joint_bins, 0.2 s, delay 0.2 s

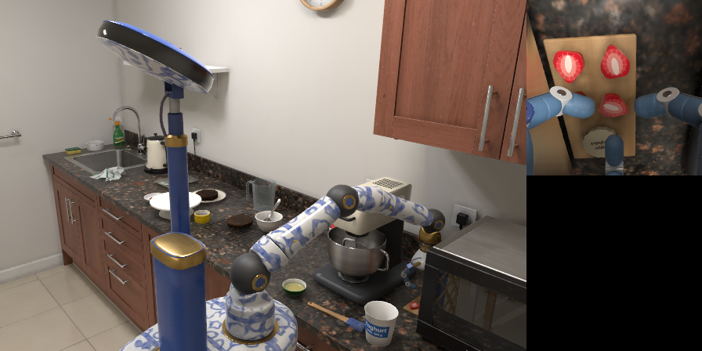R joints 12 56 -20 60 17 68 -86, 622 -217 56, -1 1 -100, 55 83 0, 40, tips 0 -28 133, 24 14 133, -24 14 133. Torso joints 577. Base. Camera -652 -835 871, 64 71 -31, 74 -67 1

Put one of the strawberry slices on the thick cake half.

130 137 130 119 128 128 127 63 128 128 128 128 128 128 128 128 128 128 128 128 128
